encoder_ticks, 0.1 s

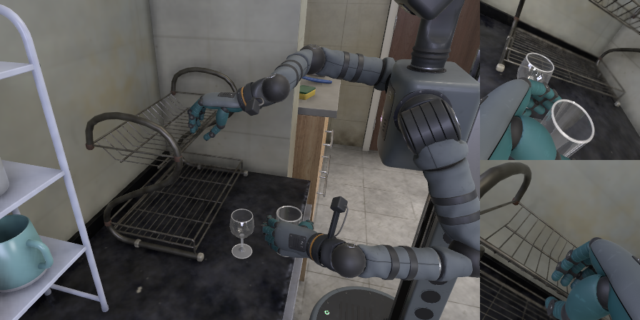R joints 101 -7 -96 77 -143 82 -89, 557 138 290, 47 0 -88, 88 1 47, 22, tips 15 28 124, 21 65 126, 4 66 125, -12 66 122, -28 68 109. L joints -31 12 32 120 91 -65 3, 311 188 95, 16 -90 -41, -99 -17 0, 81, tips 15 1 125, 21 -96 125, 4 -95 125, -12 -95 122, -28 -96 106. Torso joints 649. Camera 242 856 631, 25 -84 -48, -96 -28 0
3198,1963,959,2922,418,2977,1034,22,15,28,124,21,65,126,4,66,125,-12,66,122,-28,68,109,1691,2189,2417,3418,3083,1303,2079,81,15,1,125,21,-96,125,4,-95,125,-12,-95,122,-28,-96,106,649

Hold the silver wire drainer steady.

3198,1963,959,2923,418,2977,1036,22,15,29,124,21,65,126,4,65,125,-12,66,122,-28,68,109,1690,2182,2409,3415,3076,1308,2070,78,15,-3,125,21,-95,125,4,-94,126,-12,-95,122,-28,-95,106,649
